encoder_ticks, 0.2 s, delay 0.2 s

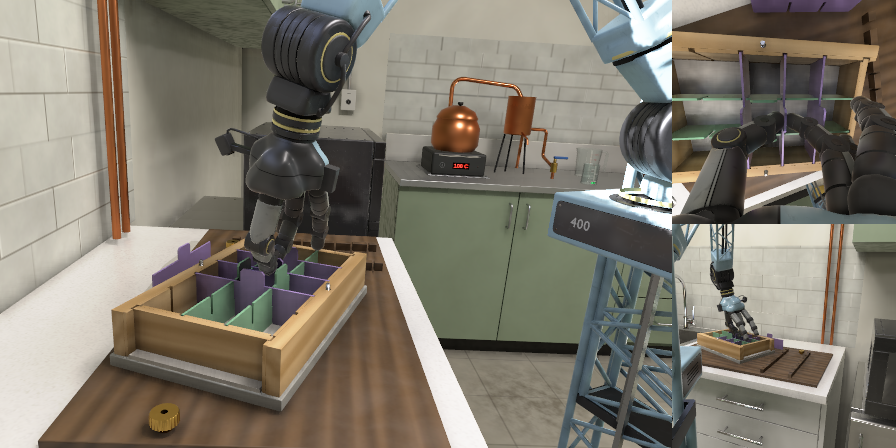R joints 32 31 30 114 136 -42 -18, 662 -150 105, 6 -23 -97, -71 -70 12, 0, tips 0 -11 175, 30 95 176, 0 11 178, -30 94 176. Torso joints 561. Camera 865 461 331, -42 -87 -26, -90 42 6
2416,2405,2388,3343,3593,1570,1847,0,0,-11,175,30,95,176,0,11,178,-30,94,176,561

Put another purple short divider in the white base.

2415,2407,2387,3343,3592,1571,1848,4,0,-15,174,30,98,175,0,14,177,-30,96,175,561
